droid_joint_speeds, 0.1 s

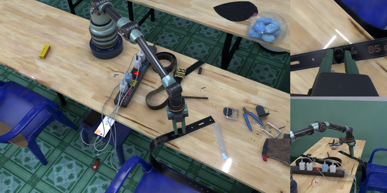R joints 26 78 31 58 27, 576 -284 500, 20 -10 -97, -80 -60 -10, 21. Camera 818 -879 1596, -34 50 -80, 86 51 -5

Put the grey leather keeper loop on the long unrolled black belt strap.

[0.00, 0.00, 0.00, 0.00, 0.00, 1.00]
